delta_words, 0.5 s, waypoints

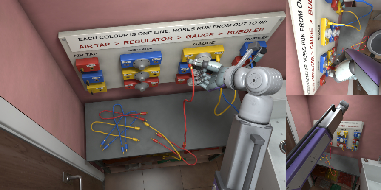R 150 676 396, -86 14 49, 23 97 13, 0, tips 19 41 122, 15 65 123, 7 32 70, -8 29 65, -17 31 56. Base. Camera 1277, 0 92 40, 100 0 0

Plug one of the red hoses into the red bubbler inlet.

R right 18 near 3 cw 1 tipleft 1 open 1t501512495i501489498m500500500r500500499l501500501 B500500500
